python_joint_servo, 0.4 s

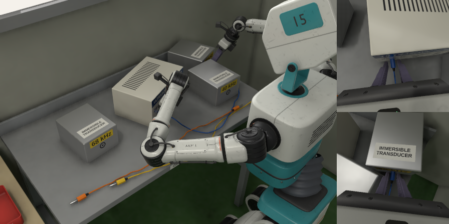R joints 105 47 -109 74 -74 60 -171, 644 -284 913, 36 24 -90, 28 -95 -14, 27. L joints 73 42 -62 111 -118 94 -99, 532 172 911, 43 -6 -90, 31 -93 21, 34. Torso joints 286. Base. Camera -346 981 1919, 55 -53 -64, -69 -72 0
right.servo_j([1.838, 0.818, -1.902, 1.290, -1.284, 1.048, -2.989])
right.gripper.move(0.027)
left.servo_j([1.273, 0.737, -1.089, 1.941, -2.053, 1.644, -1.726])
left.gripper.move(0.034)
torso.move(0.286)
base.move(0.000, 0.000, 0.000)

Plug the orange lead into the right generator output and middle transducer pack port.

right.servo_j([1.873, 0.847, -1.898, 1.330, -1.292, 1.074, -2.962])
left.servo_j([1.284, 0.750, -1.077, 1.965, -2.034, 1.663, -1.718])
